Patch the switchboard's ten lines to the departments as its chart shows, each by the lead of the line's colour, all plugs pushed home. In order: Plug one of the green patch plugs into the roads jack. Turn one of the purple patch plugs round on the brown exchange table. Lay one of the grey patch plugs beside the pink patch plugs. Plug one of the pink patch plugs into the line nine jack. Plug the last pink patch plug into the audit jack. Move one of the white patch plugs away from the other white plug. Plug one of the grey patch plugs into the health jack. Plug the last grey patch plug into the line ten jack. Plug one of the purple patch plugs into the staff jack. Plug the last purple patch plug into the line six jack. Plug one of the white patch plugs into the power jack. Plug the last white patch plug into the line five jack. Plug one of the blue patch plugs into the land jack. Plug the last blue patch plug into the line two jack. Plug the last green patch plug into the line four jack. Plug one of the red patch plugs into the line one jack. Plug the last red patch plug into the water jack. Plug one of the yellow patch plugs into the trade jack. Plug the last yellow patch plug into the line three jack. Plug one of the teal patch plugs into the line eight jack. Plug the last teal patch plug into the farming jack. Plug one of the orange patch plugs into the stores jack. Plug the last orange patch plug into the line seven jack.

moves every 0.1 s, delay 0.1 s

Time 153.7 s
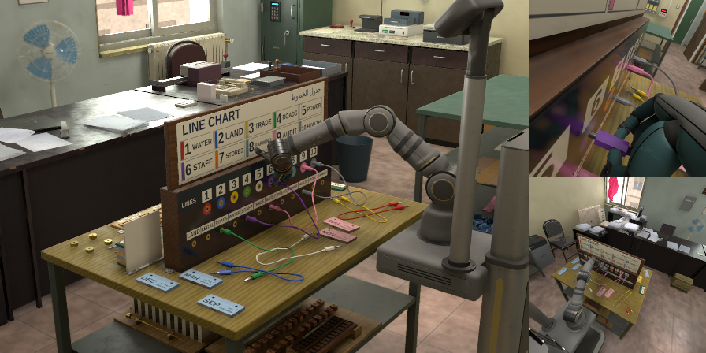C519 R505698805465588532567500574003t512528589i515547592m505538553e578633756

R493500507
Rt507525483i507475478
hold
hold
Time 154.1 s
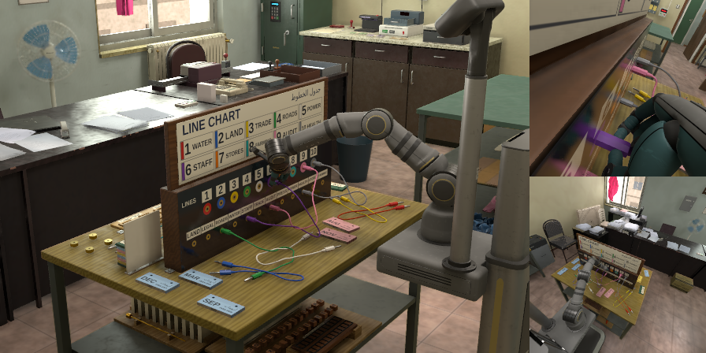C519 R504698806465588532568500574002t511528589i515548592m505538553e577634756

R498500503t506520489i505479485
R500500501t502507497i502492496
R501500501t500499500i500499500
R501500500t500499500i500501500
R503497499t500498499i500501499e502495495
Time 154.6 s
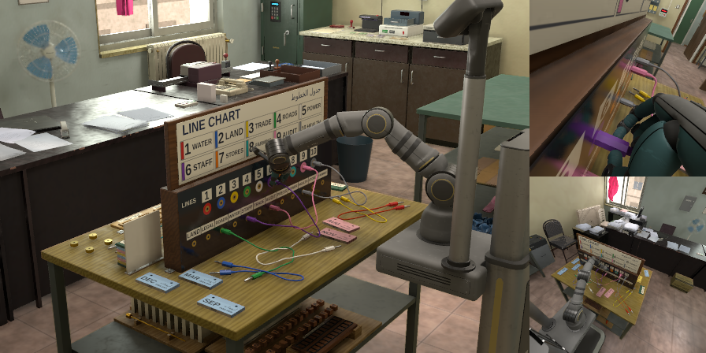C519 R505698806465588532567500574005t511526590i515549593m505538553e578633756

R507495497t500498499i500501499
R512491493500502500500t500494500i499506499m500500501
R516488489500504500500t501491501i498510499m500499505
R520487485500508500500t502494501i498508500
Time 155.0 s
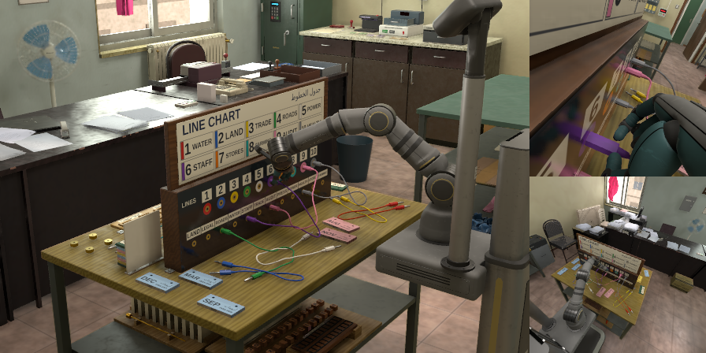C519 R508695804465588533569500573013t511521590i515555592m505538554e580629754

R523488483500512500500t503499501i499504500m500500505
R526490482501517500500m500500505
R527492481501520500500t502502500
R528494481501521500500m500499504
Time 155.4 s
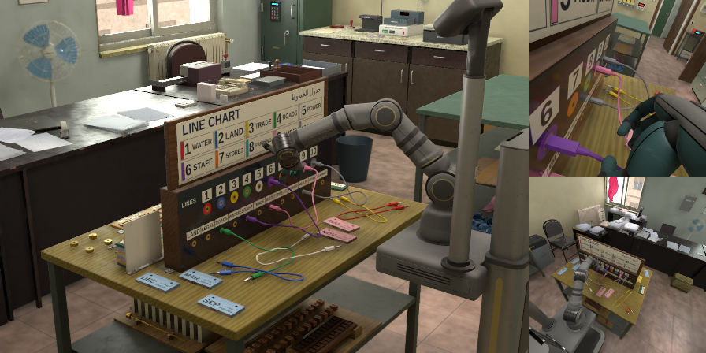C519 R517691797472587539581500559016t514520591i514559592m505537560e583625751

R528494481501522501500
R526495483501520501500t500501500
R522495485500517500500
R516497490500513500500
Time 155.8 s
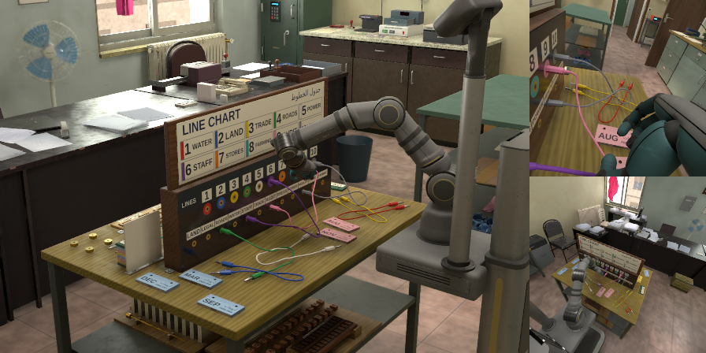C519 R526689791481587546593500537015t514520590i514559592m505536563e585623749

R511498494500509500500
R506499497500505500500
R503499499
hold
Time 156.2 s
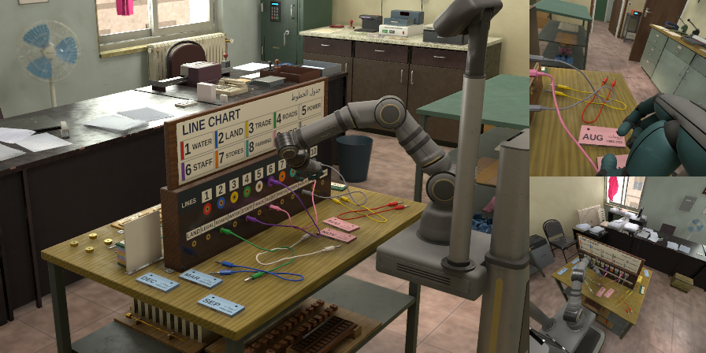C519 R529689789485587548596500530015t514520590i514559592m505536563e585623748

hold
B500501500
B497507500
B491519500
B484533500
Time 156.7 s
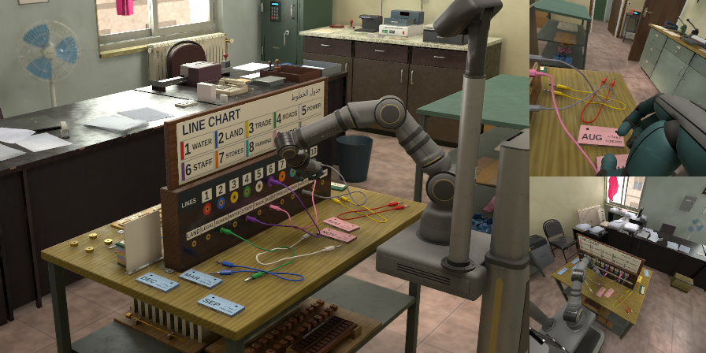C519 R529689788485587547596500530015t514520590i514559592m505536563e584623745

B478545500
B474552500
B473555500
B474555500
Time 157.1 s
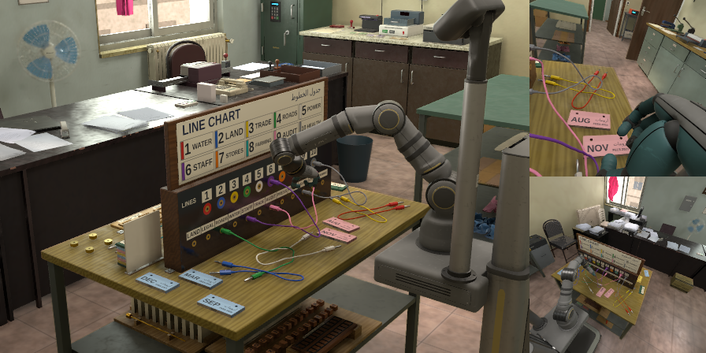C519 R525689767485587548595500530015t514520590i514559592m505536563e580623723

B476550500
B480541500
B486529500
B493515500
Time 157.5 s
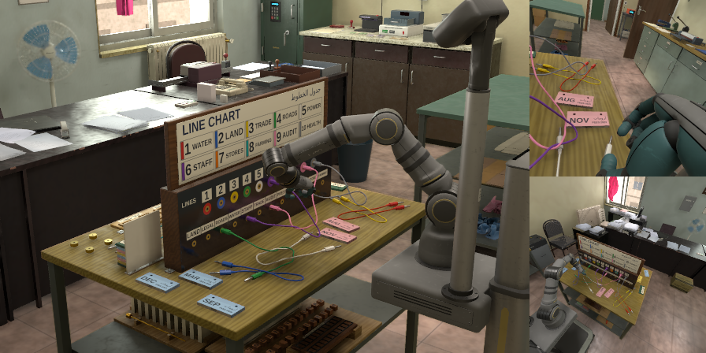C519 R520689746485587548595500530015t514520590i514559592m505536563e576623704

hold
hold
hold
hold
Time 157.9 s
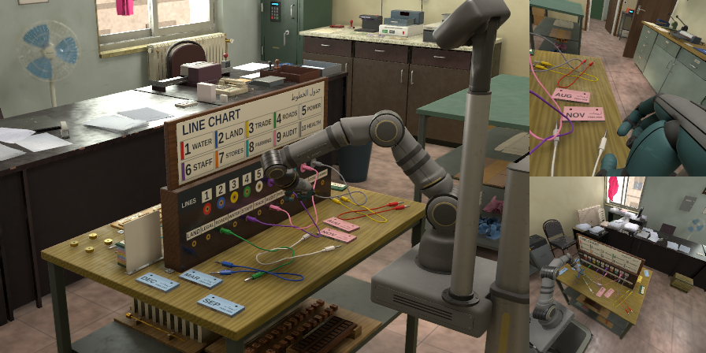C519 R520689744485587548596500530015t514520590i514559592m505536563e575623703

hold
hold
R502502502500502500500t500499500i500501500
R504505503500505500500
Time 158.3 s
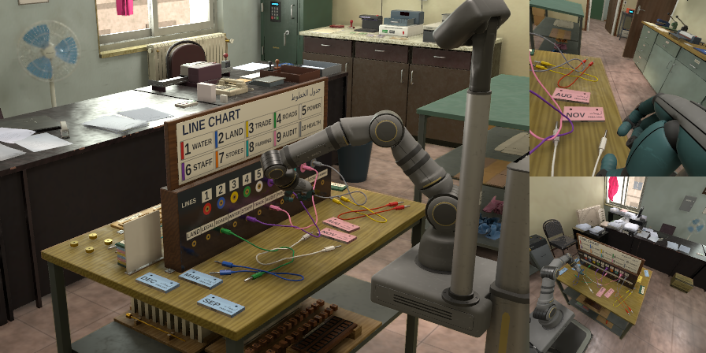C519 R520689744485587548596500529015t514520590i514559592m505536563e575623703

R506510504500509500500
R509514506500513500500
R512519508500517500500
R514522509500520500500
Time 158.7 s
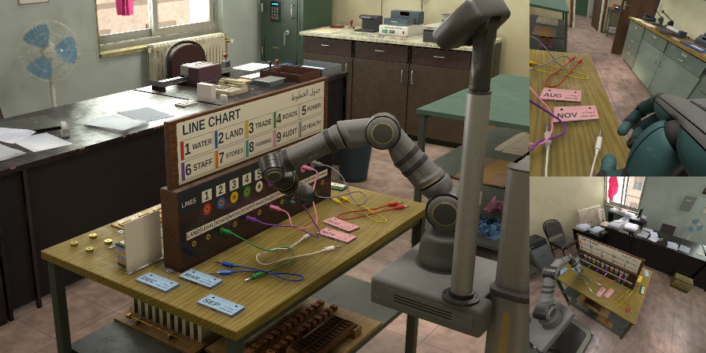C519 R523694746492587550599500515016t514520590i514560592m505536563e572626705

R515524510500522500500
R515525510500523500500
R516526511500524500500
R515526510500524500500
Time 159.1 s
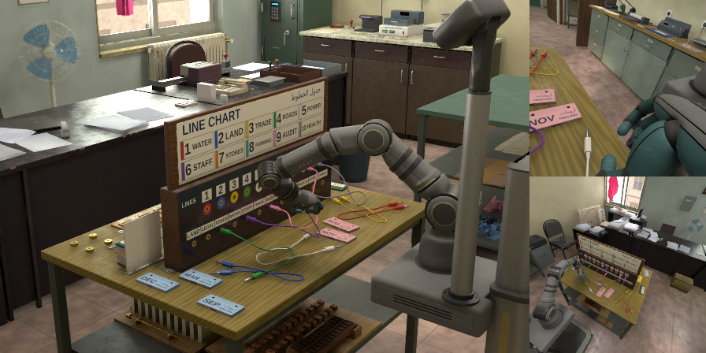C519 R528703749507586550599500487016t514520590i514560592m505536563e568632710

R516526511500523500500
R515526511500522500500
R515529511500521500500
R513531511500520500500
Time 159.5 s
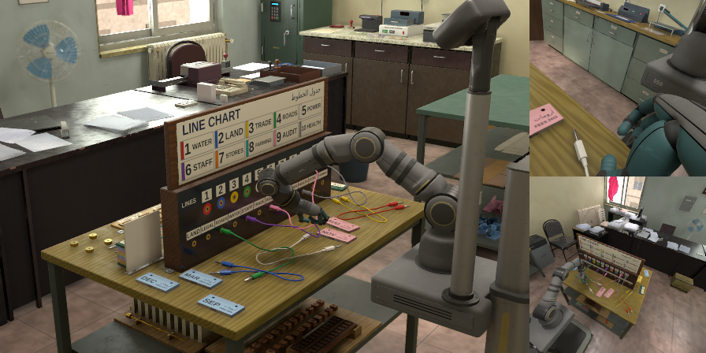C519 R534712752520586546592500460016t514520590i514560592m505536563e565639715

R513534511500518500500e498524524
R512535510500516501500e502524527
R510533509500514501500e505524527
R508528508500511501500e503523522
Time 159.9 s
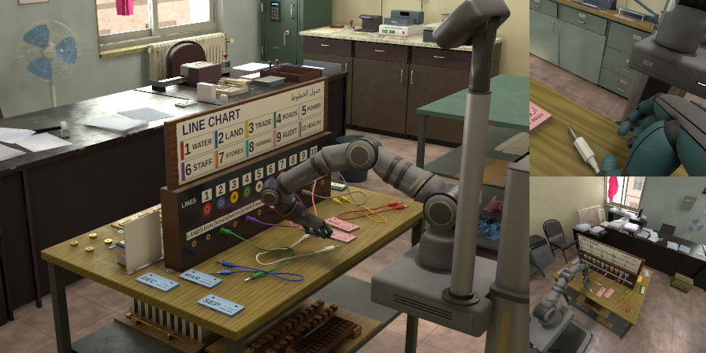C519 R539725756529586541581500441016t514520590i514560592m505536563e565648724

R506521506500508500500
R504514504500505500500
R502507502500503500500
hold
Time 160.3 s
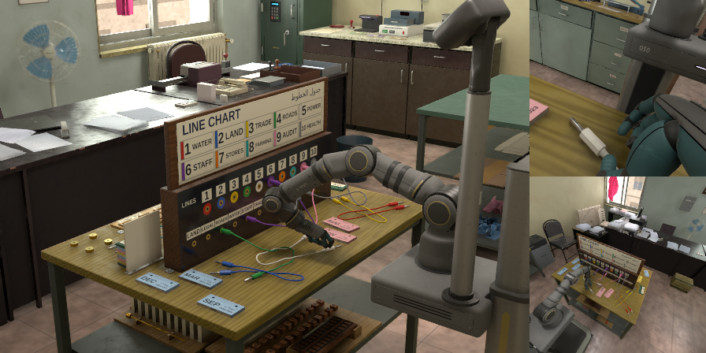C519 R540731757533586538576500435016t514520590i514560592m505536563e565653728

hold
hold
R506501503
R511502506
R514504507
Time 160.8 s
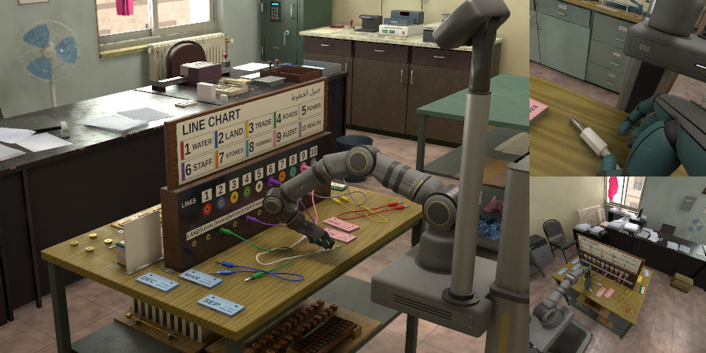C519 R542732758533586538576500435016t514520590i514560592m505536563e566653729

R512506507
R509509504
R505511503
R503511501e502507506
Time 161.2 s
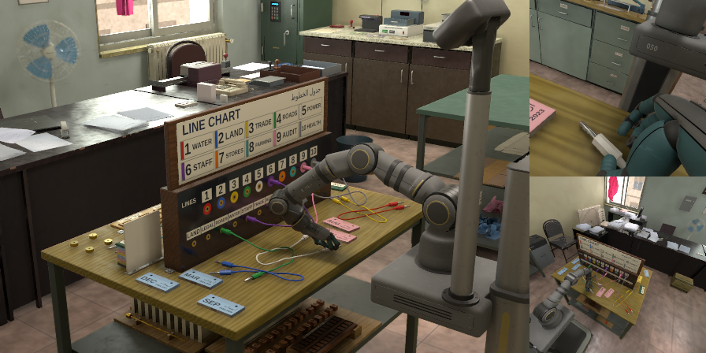C519 R545735760533586538576500435016t514520590i514560592m505536563e567652730

R501509501e503508508
R501505501
hold
hold
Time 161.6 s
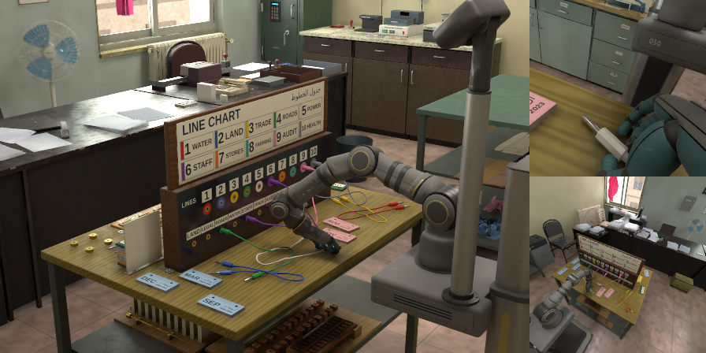C519 R546737760533586538576500435016t514520590i514560592m505536563e568655732

hold
R500500501500506500500
R499500502500511500500
R499500502500515500500
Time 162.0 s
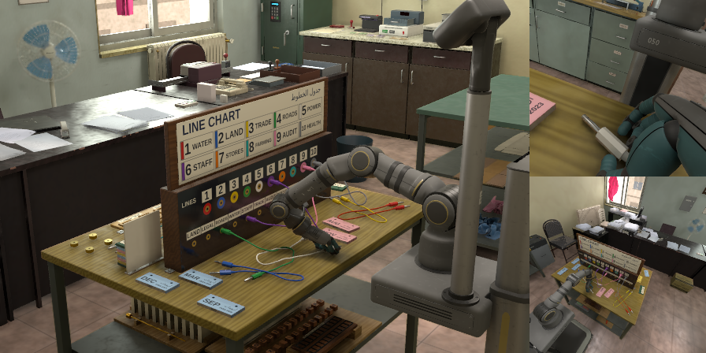C519 R545737760535586536572500430016t514520590i514560592m505536563e568656733

R498500502500515500500e505514509
R499500501500511500500
R500500501
hold
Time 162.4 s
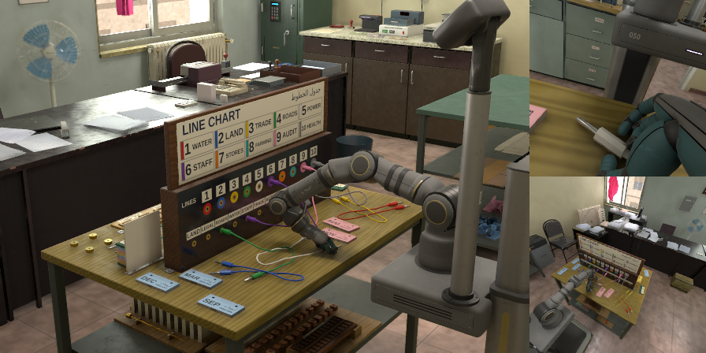C519 R545737761540586531561500421016t514520590i514560592m505536563e569660735

hold
hold
R500499501
hold
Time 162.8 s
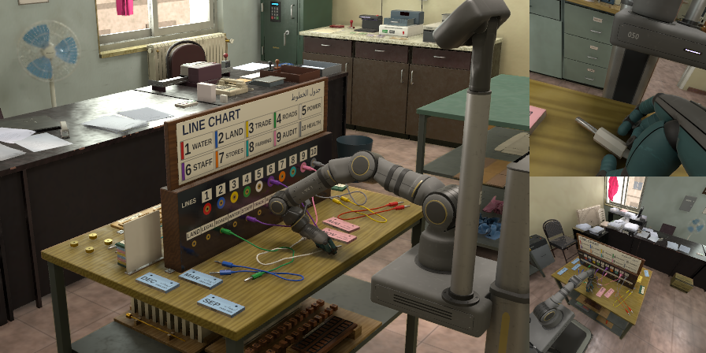C519 R545737761540586531561500421016t514520590i514560592m505536563e569660735

hold
hold
Rt500503500i500497500
Rt501505500i501495500
hold
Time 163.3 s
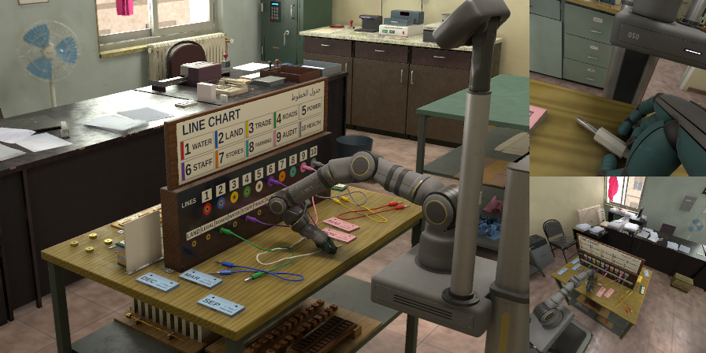C519 R545737761540586531561500421013t514522591i514557592m505536563e569660735

Ri501495500
Ri500495500
Rt500501500i500495500
Rt500502500i500495500
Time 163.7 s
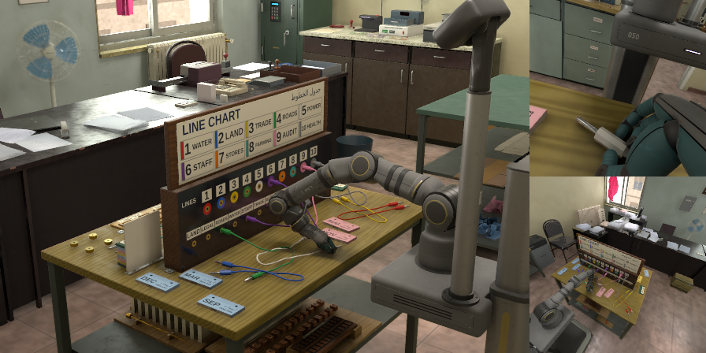C519 R545737761540586531561500421007t515525591i515552592m505536563e569660735

Rt500503500i501495500
Rt500504498i501495497m500500499
Rt501515492i503486490m500500498
Rt503524484i505479482m500500497
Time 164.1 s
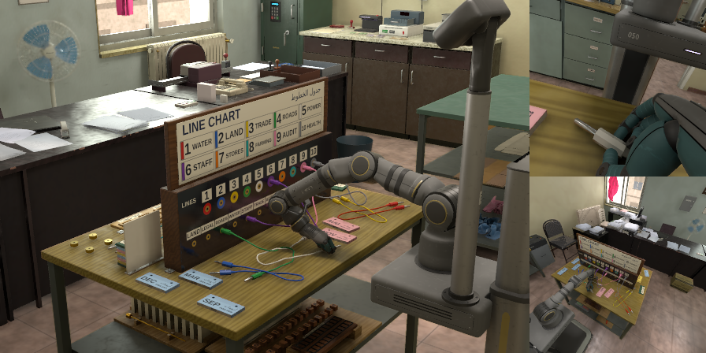C519 R545737761540586531561500421004t515526590i516549591m505536562e569660735

Rt504526482i506478481m500500497
R501499500t505526483i506476481m500500497
R501496499500499501500m500500497
R501492498500498501500
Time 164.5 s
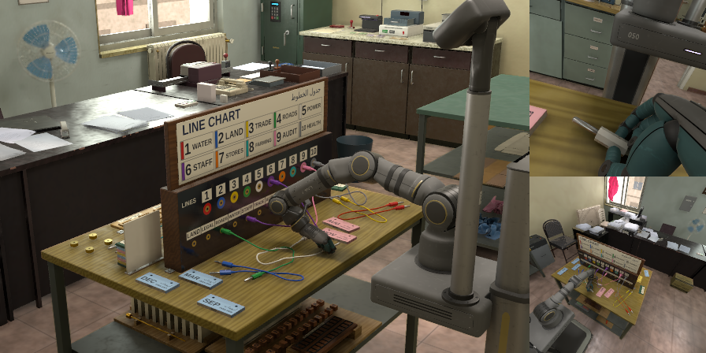C519 R545737761540586531561500421002t514528589i515549591m505536558e569659735

R501485496500495501500i506476480m500500497
R501478495500493500500
R500471492500489499500
R499466489500486499500i506476479m500500498
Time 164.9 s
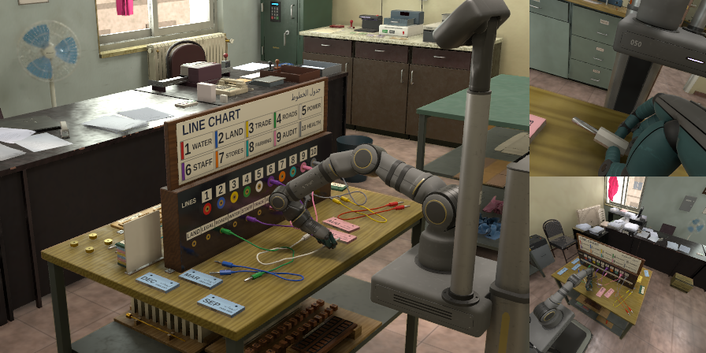C519 R545730759537586534568501426002t514529590i515549591m505536555e571652734

R498462486501482499500
R497461484502480499500
R496460483502479499500
R495460482502478498500m500501499
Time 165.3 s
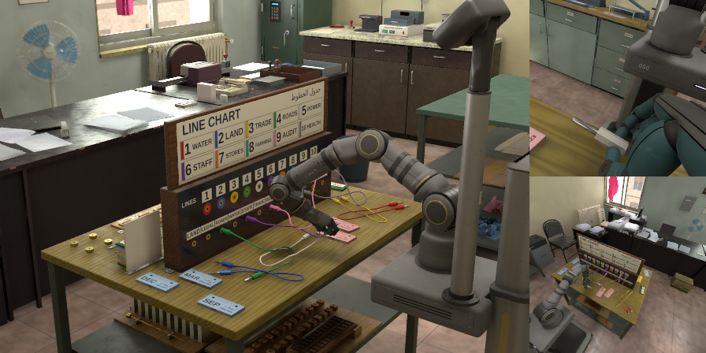C519 R544716754528585544583501444002t514529590i515549591m505536554e573639728

R495460483502477498500
R494459482503477498500
R493457482504478499500
R491453482504478499500
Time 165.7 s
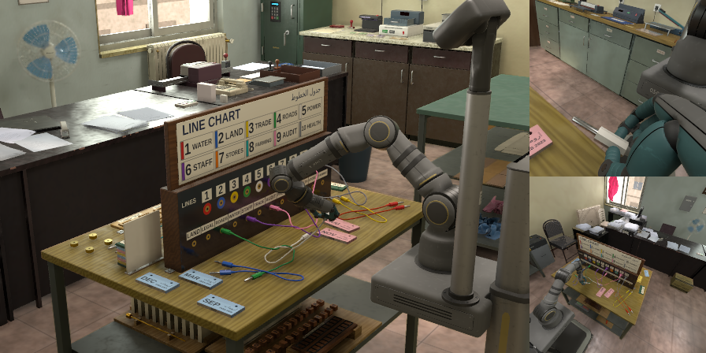C519 R541702747516583553595501470002t515529590i515549591m505537553e577629719

R490449482505478500500
R489446482506478500500
R488443481507478500500
R487442481507479500500
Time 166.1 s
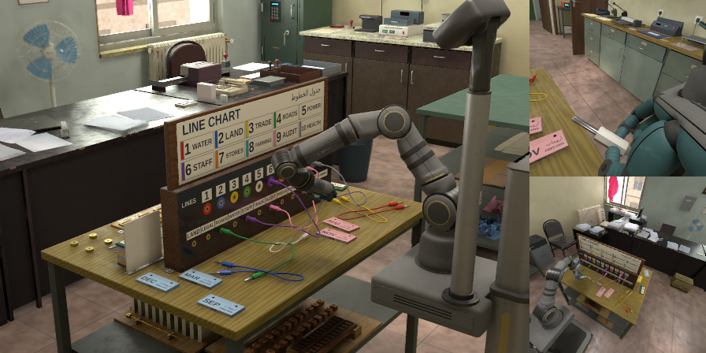C519 R537682741500579561600502497002t515529590i515549591m505537553e584619710

R486441481507479501500
R487441482507479501500
R487441483508478501500
R487441484508479501500
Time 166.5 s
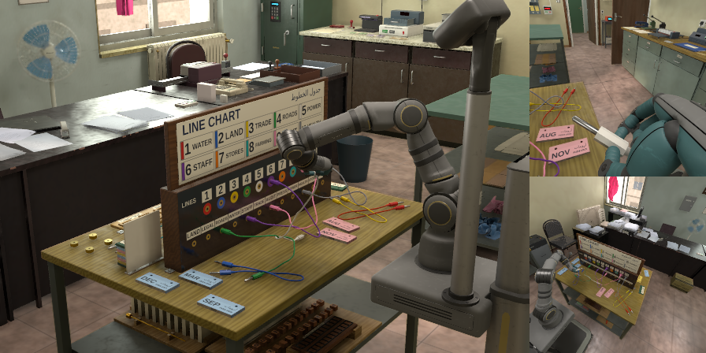C519 R531661734482574565597502524002t515529590i515549591m505537553e591613702

R487441486508480501500
R487441488507482502500
R488441492507484503500
R489441496507486504500
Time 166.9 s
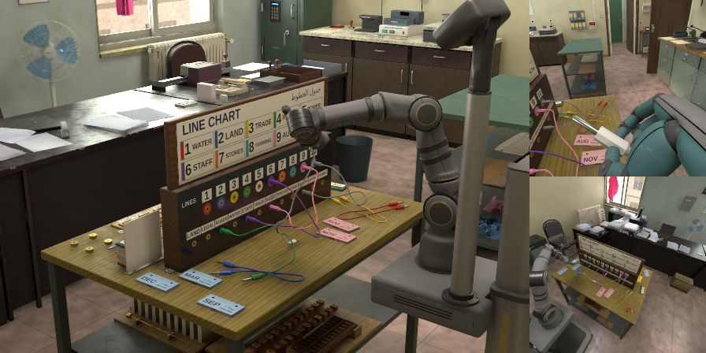C519 R526640729465567566589501546002t515529590i515549591m505537553e597610696

R489441499508488504500
R489441501508489505500
R489441502507490505500
R490441504507490505500
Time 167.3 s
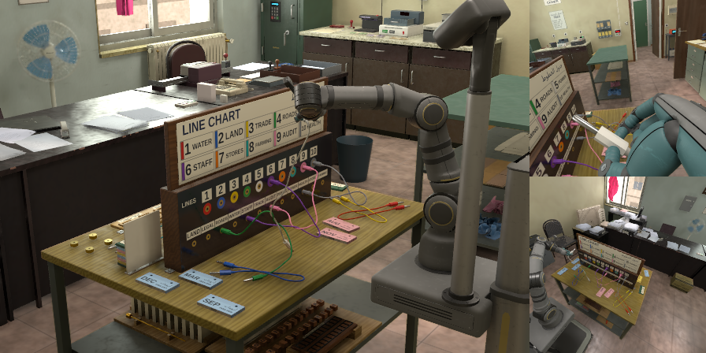C519 R521618729452559565581501558002t515529590i515549591m505537553e599610695

R492446508507491504500
R494452513506492504500
R498461520505493503500
R502468527503495503500
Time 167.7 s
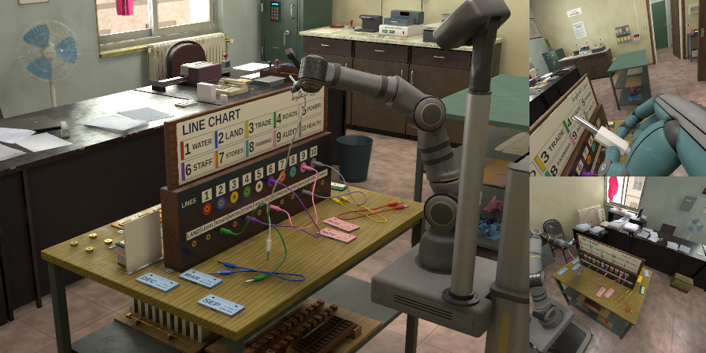C519 R518600732443552564575501567002t515529590i515549591m505537553e597610695

R507475534502496501500
R509481539501497501500
R510485542500497500500
R510486541500497500500
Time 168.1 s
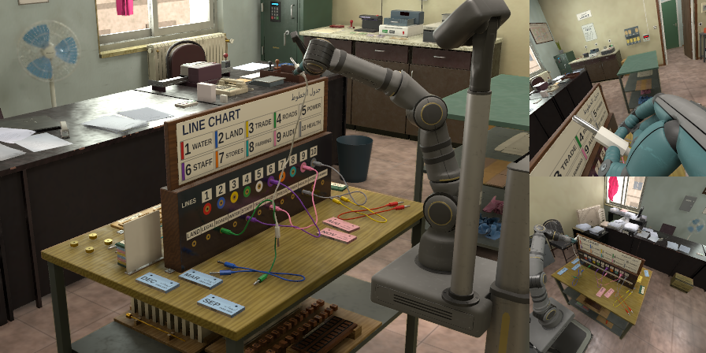C519 R521593745439550562572500570002t515529590i515549591m505537553e600610696

R510488537500497500500
R508490531
R506492524
R504494516500499500500
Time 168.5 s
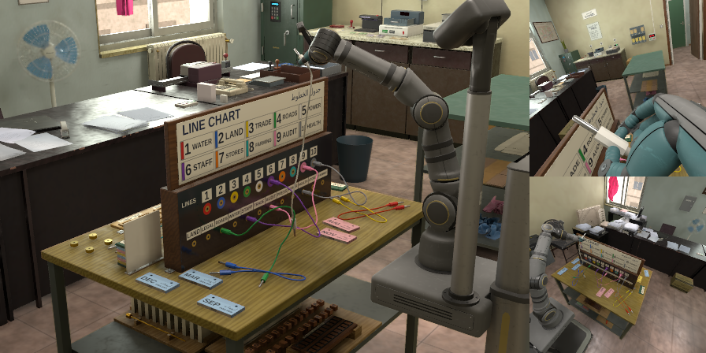C519 R524589757438550560570500572002t515529590i515549591m505537553e601610698

R502497509
hold
hold
hold
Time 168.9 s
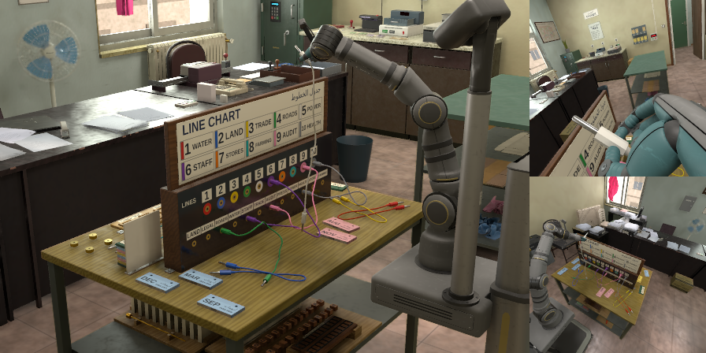C519 R524588759437550560569500572002t515529590i515549591m505537553e601610698

hold
R500500501
R500500502
hold
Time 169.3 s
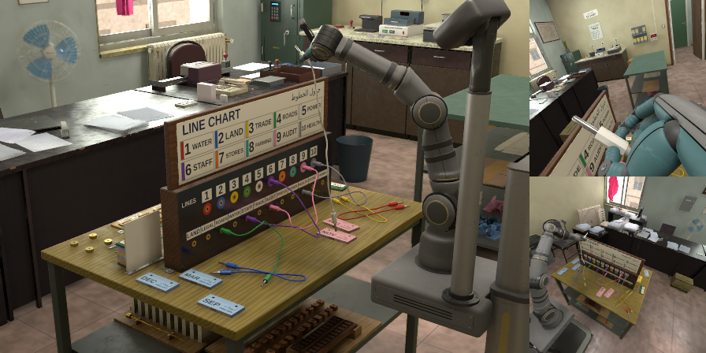C519 R524588759437550560569500572002t515529590i515549591m505537553e601610698

R500500502
hold
hold
R500500501
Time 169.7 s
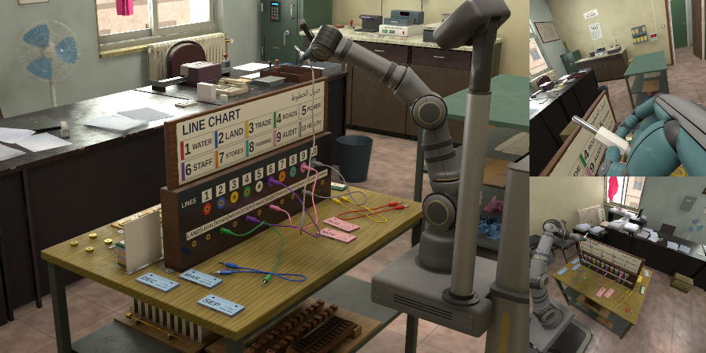C519 R524588759437550560569500572002t515529590i515549591m505537553e601610698

hold
hold
R499502502
R497505502
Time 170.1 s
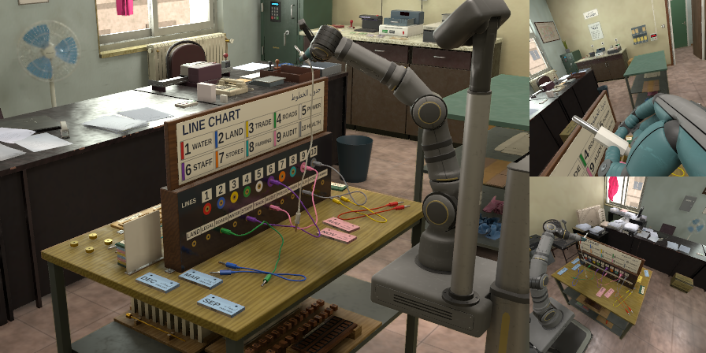C519 R524588759437550560569500572002t515529590i515549591m505537553e601610698

R493511503
R490516504500499500500
R486523505
R485527506
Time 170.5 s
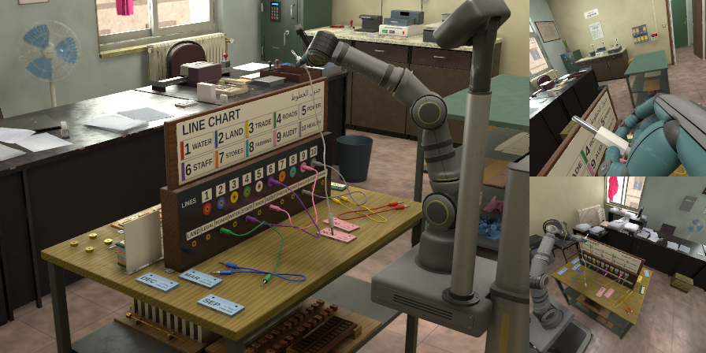C519 R521594760437550559569500573002t515529590i515549591m505537553e601610699

R487532505500499500500
R491534504
R499536503499499500500
R508537503498500499500
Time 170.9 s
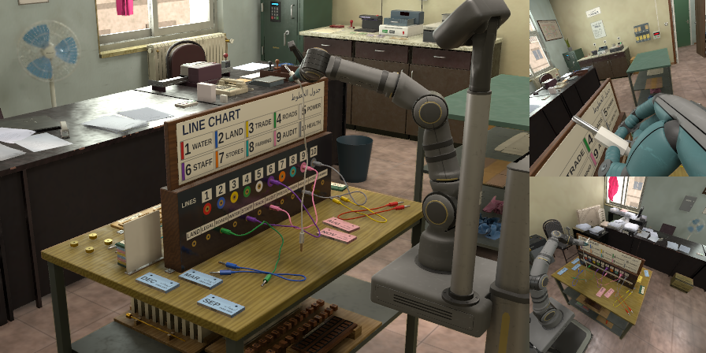C519 R517606761436550559568500573002t515529590i515549591m505537553e602609698

R520538503497500498500
R530538503497500497500
R538538503496501496500
R543538503495501495500
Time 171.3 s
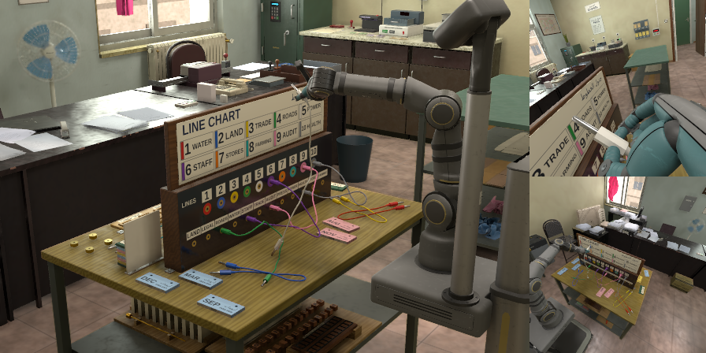C519 R526620762438553557568500573002t515529590i515549591m505537553e611608689

R544539505494501494500
R544540508494501494500e521504472
R543541512494502494500
R542543515494502494500
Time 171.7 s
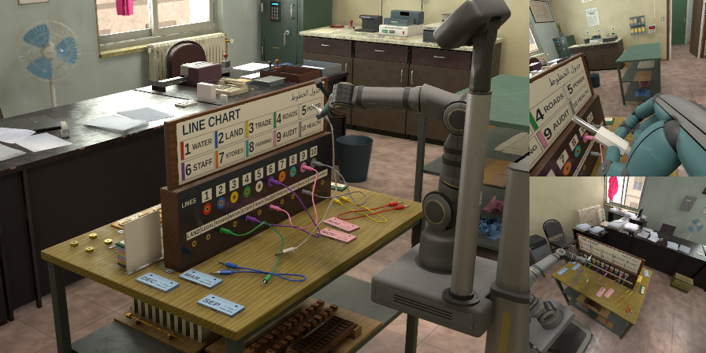C519 R542634764443561555569500572002t515529590i515549591m505537553e620609679

R541544519494502494500t506525483i507476478
R540545522494502494500
R537546524493501493500
R534548526493501493500
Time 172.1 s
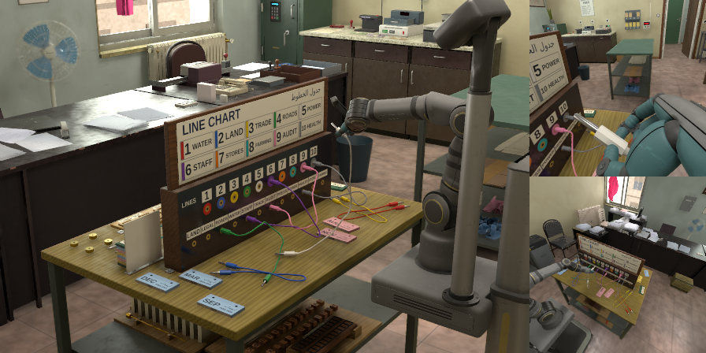C519 R556651771448569551570500571002t518529589i515549591m505537553e622610677

R528549529494501493500t503524484
R522550531494501494500
R515551534494500494500
R508552536494499494500
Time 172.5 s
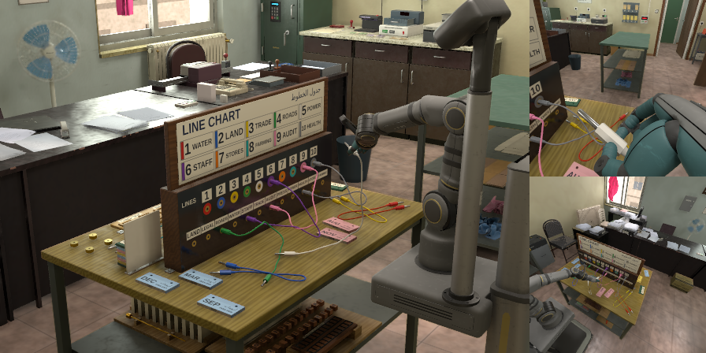C519 R565669782455577546571500570002t519529589i515549591m505537553e617608685

R502552538494498494500
R498552539494498494500
R493552539495497494500t500524485
R489551539495496494500
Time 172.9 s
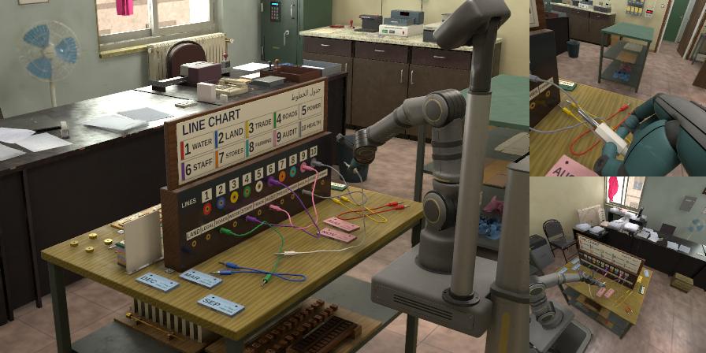C519 R566688795460583538569500572002t519529589i515549591m505537553e608609703

R482549538495495494500
R476548537494494494500
R472545536495493494500
R469541535496494495500
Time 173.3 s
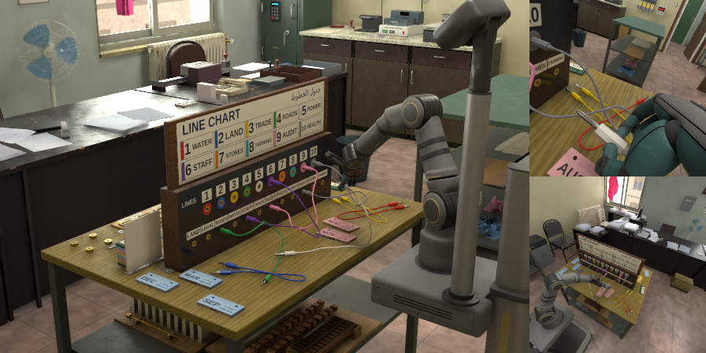C519 R558706808464589529564500577002t518529589i515549591m505537553e599618723

R466534534497495496500
R464527533498496497500
R463520531499498498500
R463514529500499499500
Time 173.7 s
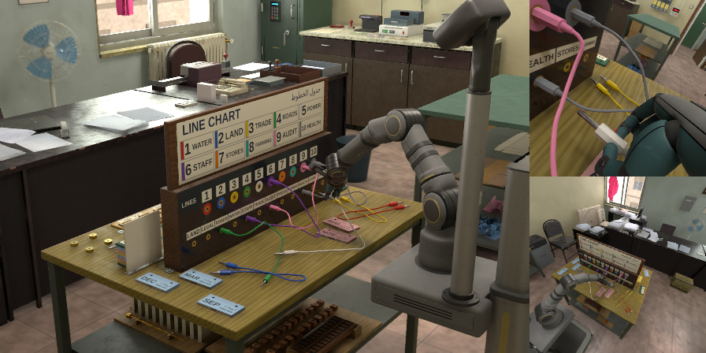C519 R547717819467591524560500580002t518529589i515549591m505537553e591632736

R464509522
R467506515i507476477
R473503507t501526482i507474479
R480502501
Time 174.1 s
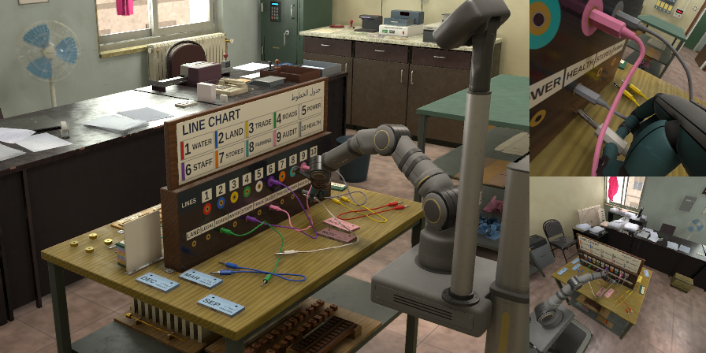C519 R535720825468592524560500580002t518529589i515549591m505537553e585644741

R487500497
R491500495
Rt502526481i507473477
hold
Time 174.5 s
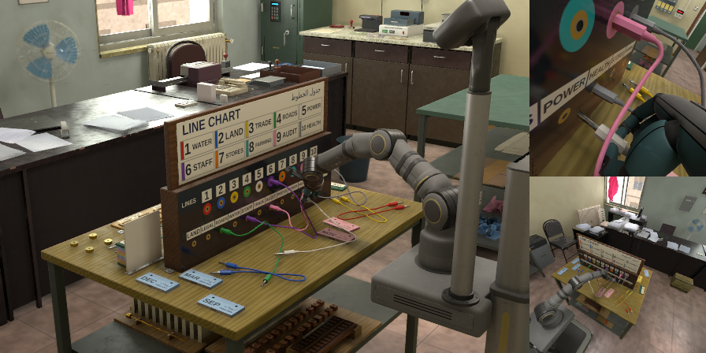C519 R531721824467591524560500580001t517530590i515549592m505537553e583645740

hold
hold
hold
R500499500
R500499499
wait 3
R500500500499496500500
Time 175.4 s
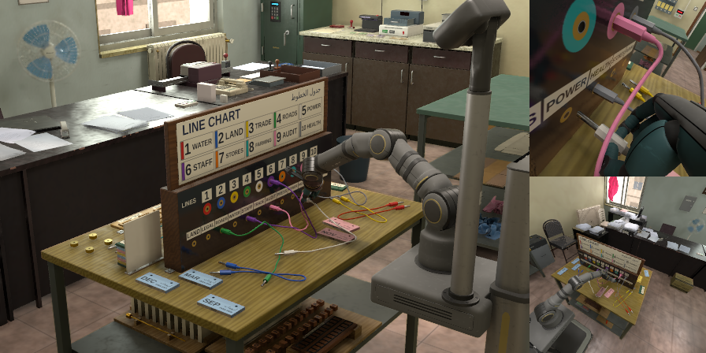C519 R531720824467591524560500580001t517530590i515549592m505537553e583645740

R500500500499492500500
R500499499499489500500
R500499499499489500500
R499499499499492500500
